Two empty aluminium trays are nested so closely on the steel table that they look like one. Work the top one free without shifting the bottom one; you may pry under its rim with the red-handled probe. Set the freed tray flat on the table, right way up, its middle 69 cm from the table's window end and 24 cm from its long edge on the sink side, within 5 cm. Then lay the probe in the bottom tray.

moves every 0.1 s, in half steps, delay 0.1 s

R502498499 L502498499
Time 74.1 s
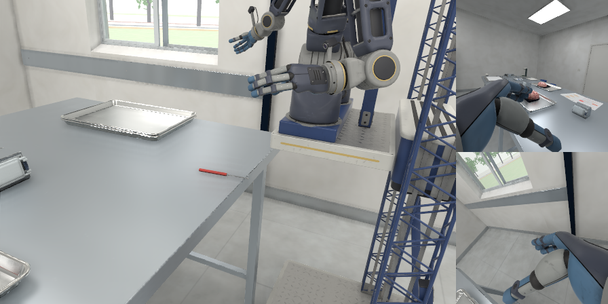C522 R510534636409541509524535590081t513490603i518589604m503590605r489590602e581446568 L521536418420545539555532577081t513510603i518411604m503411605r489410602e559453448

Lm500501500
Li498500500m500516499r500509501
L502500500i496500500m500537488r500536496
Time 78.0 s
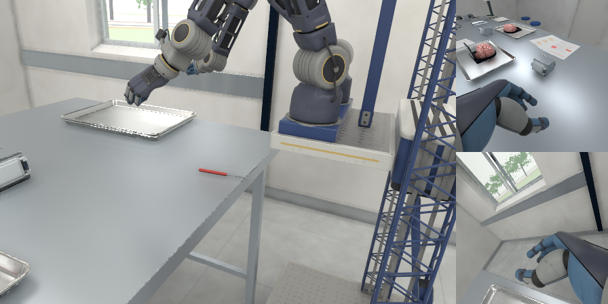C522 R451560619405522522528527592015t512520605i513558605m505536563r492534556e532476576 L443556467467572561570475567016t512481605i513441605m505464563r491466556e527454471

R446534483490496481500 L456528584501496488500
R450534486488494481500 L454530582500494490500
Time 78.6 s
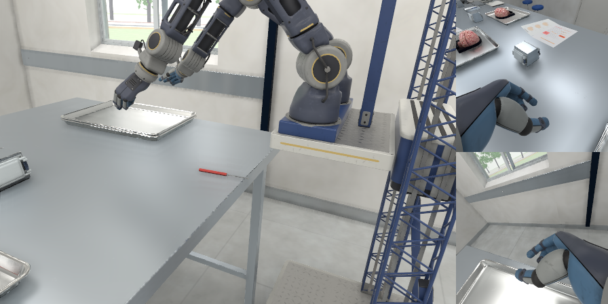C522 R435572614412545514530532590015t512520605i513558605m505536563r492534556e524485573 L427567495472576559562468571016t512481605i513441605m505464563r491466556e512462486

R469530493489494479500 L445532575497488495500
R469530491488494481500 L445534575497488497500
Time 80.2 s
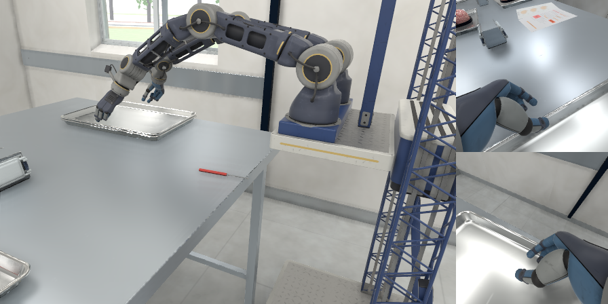C522 R417592609437577491536539585015t512520605i513558605m505536563r492534556e514515582 L391593546460580546538469587016t512481605i513441605m505464563r491466556e487508521

hold
hold
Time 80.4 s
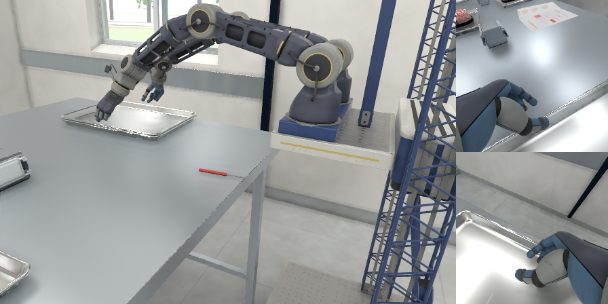C522 R417592609437577491536539585015t512520605i513558605m505536563r492534556e514515582 L391593546460580545537469588016t512481605i513441605m505464563r491466556e487508521

hold
R502496500
R504494499 L502494499
hold
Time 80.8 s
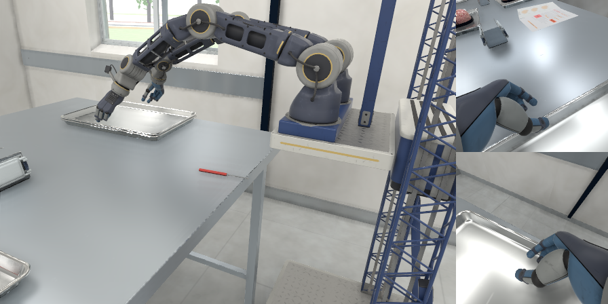C522 R417592609437577491536539585015t512520605i513558605m505536563r492534556e514515582 L391594546460580545537469588016t512481605i513441605m505464563r491466556e487508521

hold
hold
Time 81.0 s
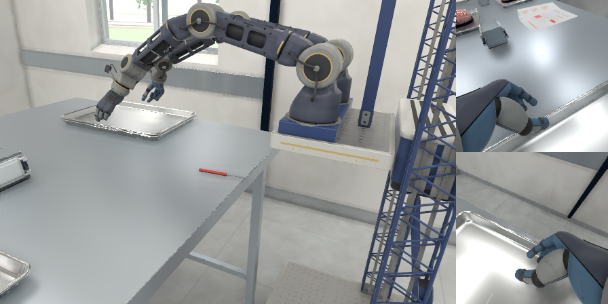C522 R417592609437577491536539585015t512520605i513558605m505536563r492534556e514515582 L391593546460580545537469588016t512481605i513441605m505464563r491466556e487508521

L504510507
L507524512
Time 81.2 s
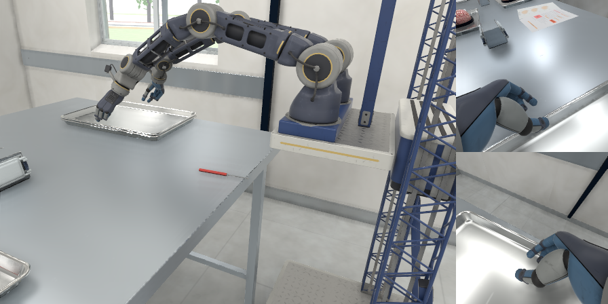C522 R417592609437577491536539585015t512520605i513558605m505536563r492534556e514515582 L391593546460580545537469588016t512481605i513441605m505464563r491466556e487508521

L508534510
L505536503
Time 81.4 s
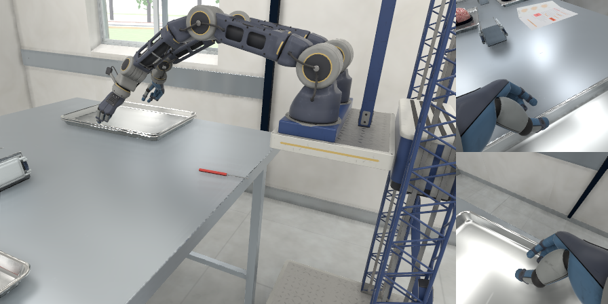C522 R418592609437577491536539585015t512520605i513558605m505536563r492534556e514515582 L391595547460580545537469588016t512481605i513441605m505464563r491466556e487510522

L504530501500498502500
L502522500
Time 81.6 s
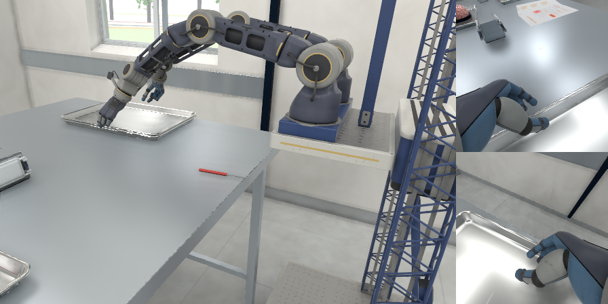C522 R417592609437577491536539585015t512520605i513558605m505536563r492534556e514515582 L392600547460580545537469588016t512481605i513441605m505464563r491466556e486513523

hold
hold
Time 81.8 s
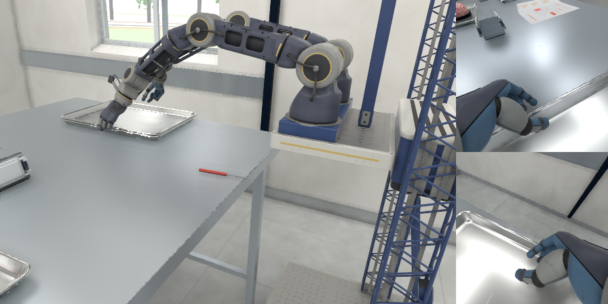C522 R417592609437577491536539585015t512520605i513558605m505536563r492534556e514515582 L392603548459580545536469588016t512481605i513441605m505464563r491466556e486515524

L502498499t500493500i500505500
hold
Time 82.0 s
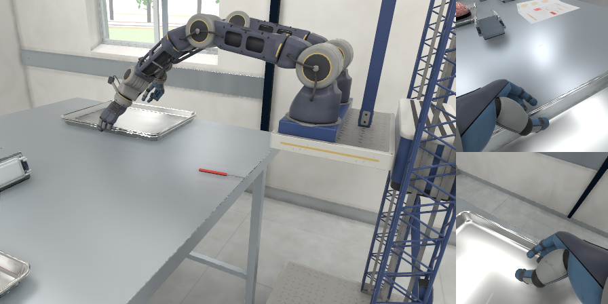C522 R417592609437577491536539585015t512520605i513558605m505536563r492534556e514515582 L392603548459580545536469588016t512481605i513441605m505464563r491466556e486515524

Lt500493500i500505500
Lt500494500i500505500
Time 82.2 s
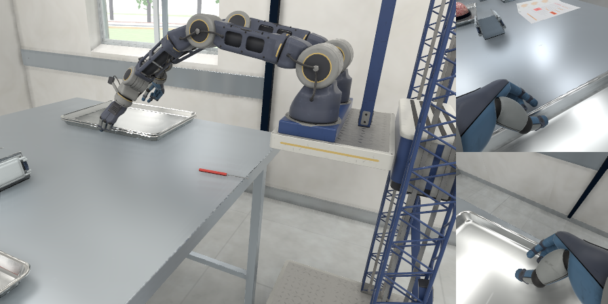C522 R417592609437577491536539585015t512520605i513558605m505536563r492534556e514515582 L392604548459580545536469588010t512476605i513444605m505464563r491466556e486516524

Lt500494500i500505500
Lt500499499i500505500
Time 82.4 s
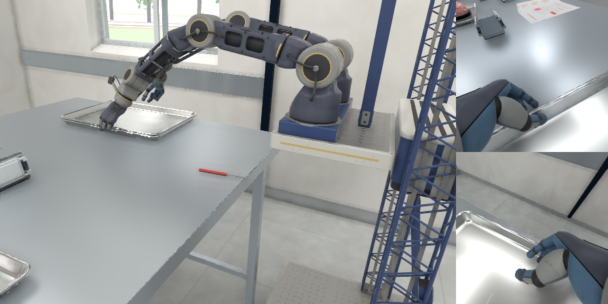C522 R417592609437577491536539585015t512520605i513558605m505536563r492534556e514515582 L392604548459580545536469588006t512474605i513446605m505464563r491466556e486516524

Li501506500
Li501506500
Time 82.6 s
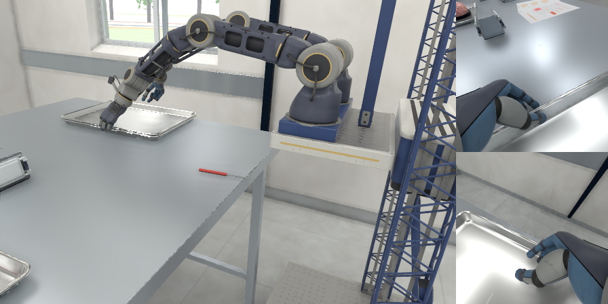C522 R418592609437577491536539585015t512520605i513558605m505536563r492534556e514515582 L392603548459580545536469588003t512472605i513450606m505464563r491466556e486515524

Lt501495499i501503499m500500499
Lt502485496i502511495m500500498r500500498
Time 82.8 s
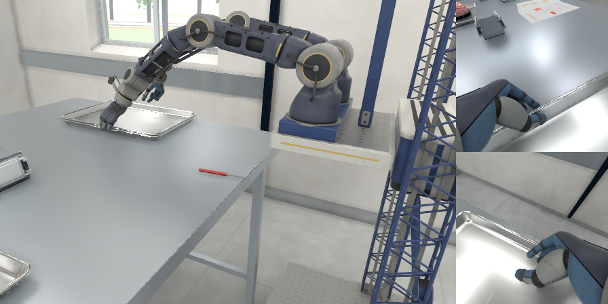C522 R417592609437577491536539585015t512520605i513558605m505536563r492534556e514515582 L392604548459580545536469588003t512473605i513452606m505464563r491466556e486516524

Lt503474490i504520489m500500497
Lt504468485i506527484m500500497r500500497
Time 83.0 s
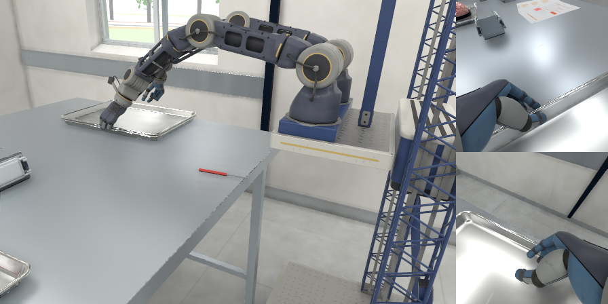C522 R417592609437577491536539585015t512520605i513558605m505536563r492534556e514515582 L392604547459580544536469588002t513473605i514453606m505464562r491466556e486516524

Lm500500497
Lm500500497r500500498
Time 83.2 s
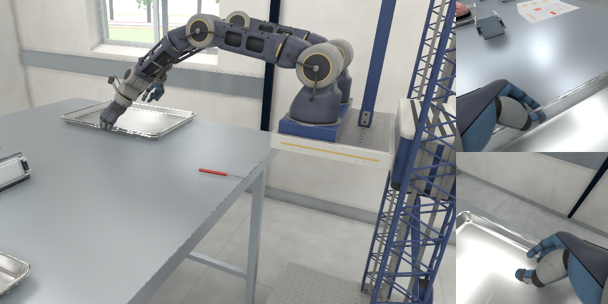C522 R417592609437577491536539585015t512520605i513558605m505536563r492534556e514515582 L392603548459580545536469588000t513471604i514454605m505464560r491466554e486515524

Lr500500498
L502496499m500500497r500500498
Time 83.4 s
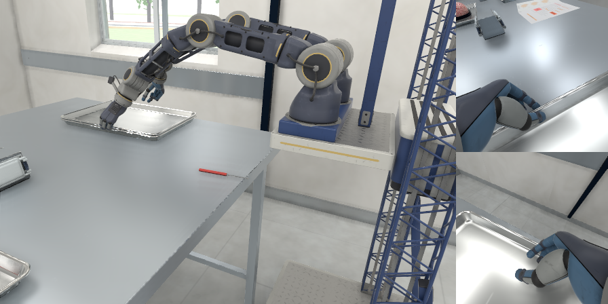C522 R418592609437577491536539585015t512520605i513558605m505536563r492534556e514515582 L392603548459580545536469588000t513471605i514454605m505463558r491466553e486515524

L502492499
L500488498m500500497r500500498
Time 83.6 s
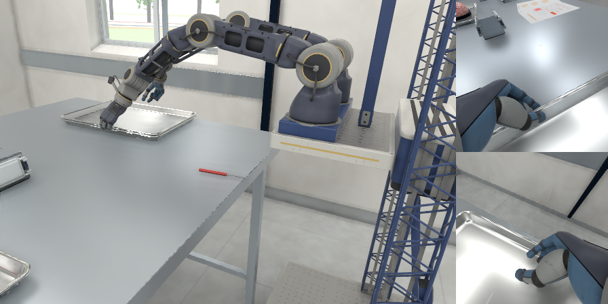C522 R417592609437577491536539585015t512520605i513558605m505536563r492534556e514515582 L392603548459580545536469588000t513471605i514454605m505463557r491466552e486515524

L500482498
L502480499
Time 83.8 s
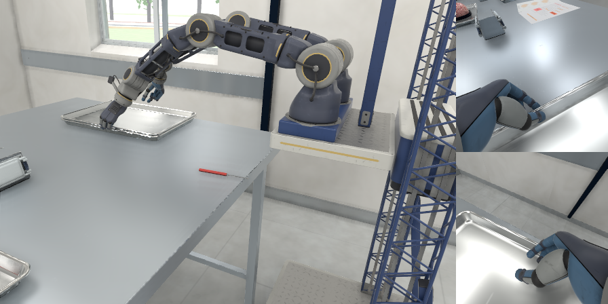C522 R417592609437577491536539585015t512520605i513558605m505536563r492534556e514515582 L392603548459580544536469588000t512470604i514455605m505463555r491466550e486515524

L500484498t503474486m500499498r500499498
L500488498
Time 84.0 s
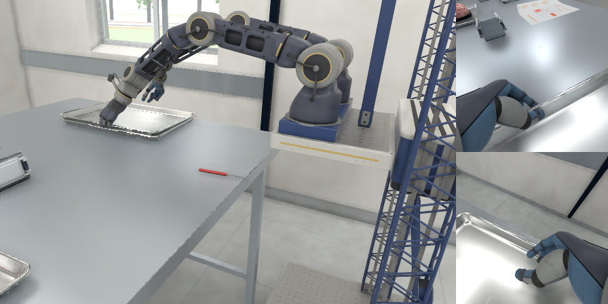C522 R417592609437577491536539585015t512520605i513558605m505536563r492534556e514515582 L392601548459580545536469588000t514467604i514455604m505463554r491466549e486514523

L502492499500500500500
L502494499
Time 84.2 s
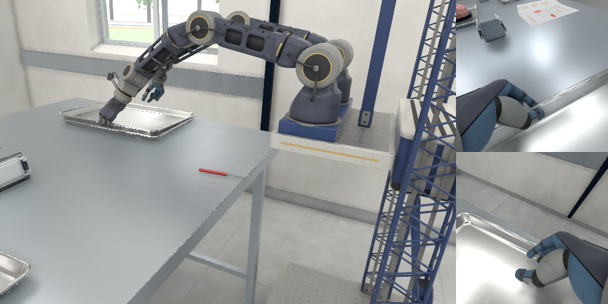C522 R417592609437577491536539585015t512520605i513558605m505536563r492534556e514515582 L391600547459580545536469588000t514466603i514455604m505462553r491465548e486513523

Lt502476487i506526484r500499499
L502494499t503473484i507529481
